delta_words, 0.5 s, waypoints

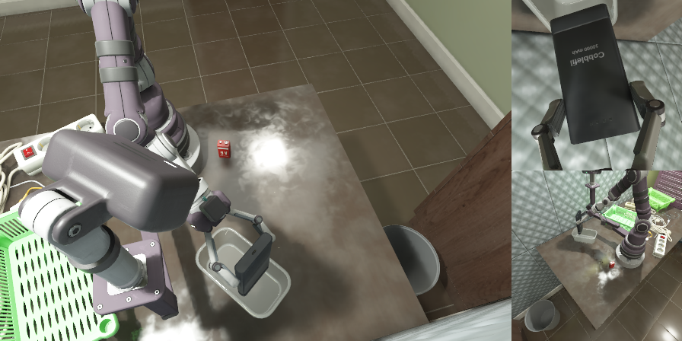R -8 448 137, 61 62 -50, 63 0 77, 66. Camera 1363, 0 85 53, 100 0 0

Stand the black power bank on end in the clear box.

R down 56 tipaway 0 close 10
